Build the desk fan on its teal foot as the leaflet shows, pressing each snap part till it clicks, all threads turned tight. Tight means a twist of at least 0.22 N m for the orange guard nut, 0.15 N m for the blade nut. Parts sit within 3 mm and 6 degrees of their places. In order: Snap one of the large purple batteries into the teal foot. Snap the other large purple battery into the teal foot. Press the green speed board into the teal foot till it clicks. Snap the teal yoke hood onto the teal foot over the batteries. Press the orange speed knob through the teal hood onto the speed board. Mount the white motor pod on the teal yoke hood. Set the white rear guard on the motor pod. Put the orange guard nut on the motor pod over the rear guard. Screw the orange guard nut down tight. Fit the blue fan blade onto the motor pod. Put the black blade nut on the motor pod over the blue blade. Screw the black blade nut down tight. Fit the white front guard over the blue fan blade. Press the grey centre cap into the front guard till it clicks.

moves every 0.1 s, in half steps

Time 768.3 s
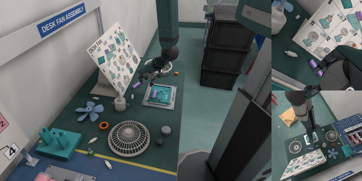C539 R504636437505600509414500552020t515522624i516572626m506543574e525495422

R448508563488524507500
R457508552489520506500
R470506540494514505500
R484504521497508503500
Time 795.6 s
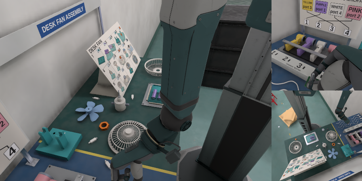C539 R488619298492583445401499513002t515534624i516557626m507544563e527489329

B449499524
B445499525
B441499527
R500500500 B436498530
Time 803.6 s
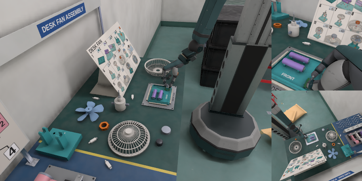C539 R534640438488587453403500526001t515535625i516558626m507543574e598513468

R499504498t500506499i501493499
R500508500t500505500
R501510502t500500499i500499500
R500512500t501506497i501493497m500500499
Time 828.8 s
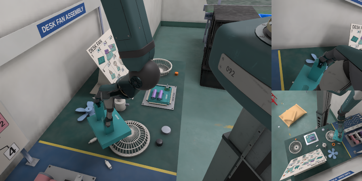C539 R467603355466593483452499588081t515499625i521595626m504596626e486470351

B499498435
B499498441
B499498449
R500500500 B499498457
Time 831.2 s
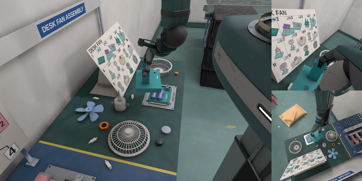C539 R503596412463593505507498600081t515499625i521594626m504595626e524463382

R531538529502508499500
R519522513
hold
hold
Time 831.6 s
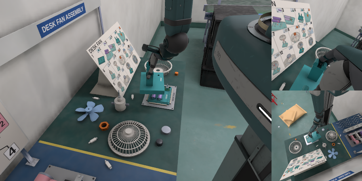C539 R508603418464593507512497599081t515499625i521594626m504595626e527468385

hold
B501500495
B505500480
R501500502 B509500463
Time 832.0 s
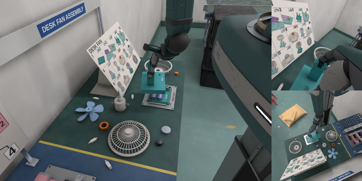C539 R510603419464593508514497599081t515499625i521594626m504595626e528468387

B512500453
B512500454
R500498500 B509500465
B505500482
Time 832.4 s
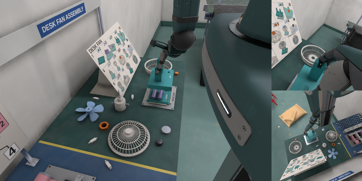C539 R520603426466593513527497596081t515499625i521594626m504595626e534468391

R500498497
hold
R500500500t502522501
hold
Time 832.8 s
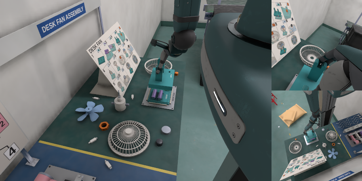C539 R520603426466593513528497596081t515499625i521594626m504595626e534468391

hold
hold
R498526504498500501500 B500500500
R498550510497502500500
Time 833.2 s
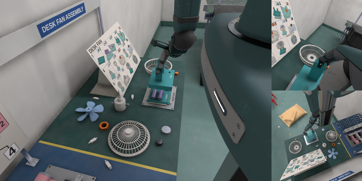C539 R520605427466593513528497596081t516498625i521594626m504595626e534470392

R499556511496502501500
R499546508
R501526504
hold
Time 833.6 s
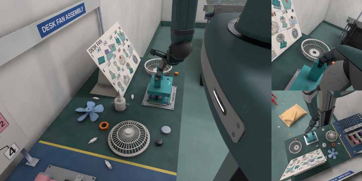C539 R520615429465593511529500596081t516498625i521594626m504595626e533479394

hold
hold
R502502499502500499500
R502506499504500499500
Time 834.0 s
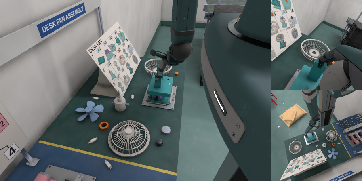C539 R520616429465593512529498596081t516498625i521594626m504595626e533480395

R500512500
R500516500
R500516500
R500516500
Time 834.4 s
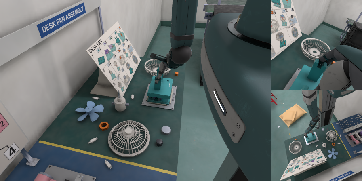C539 R520619429465593513529498596081t516498625i521594626m504595626e533483395

R502524499
R500530500
R500524500
R500512500
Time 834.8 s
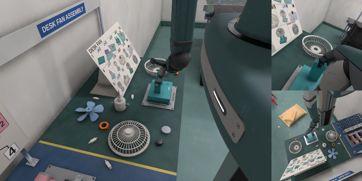C539 R520624429465593513529498596081t516498625i521594626m504595626e533489396

R502508499
R502508499
R500508500
R500508500t500522501m500490500
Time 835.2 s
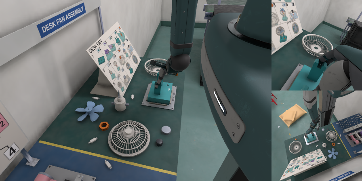C539 R520626429465593513529498596081t516498625i521594626m504595626e533491396

hold
R500502500
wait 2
Rt500517501i500488501m500493500
Rt500506501i500496501m500497500
Rt500499500i500501500m500501500
Rt500497500i500503500m500503500
Rt500496499m500505500
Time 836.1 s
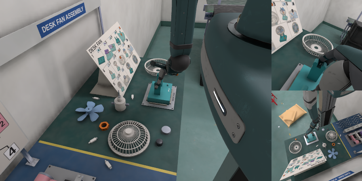C539 R520627429465593513529498596088t517495625i521597626m504597626e533491396

Rt499486494i500516495m500517496
Rt498483492m500514496
Rt499490496
Rt500498499i500503498
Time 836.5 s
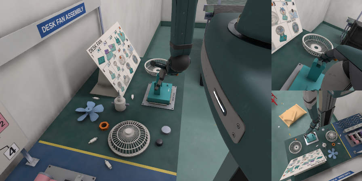C539 R520627429465593513529498596096t515480619i521612621m504612622e533492396

Rt502501501
R500500500500500500500t500501501
Rt499500500
R502500499
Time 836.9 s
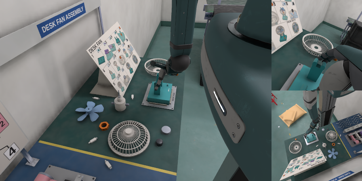C539 R520627429465593513529498596096t515482620i521612621m504612622e533492396

R513504497503502500500
R523512494506506501500
R519524495
R513532497
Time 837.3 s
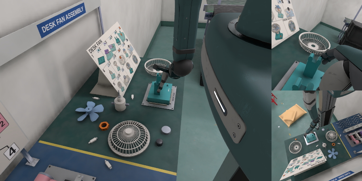C539 R524630428466593516531495595096t515482620i521612621m504612622e535495396

R506522498
hold
hold
R501510502t500504503i500496503m500495503
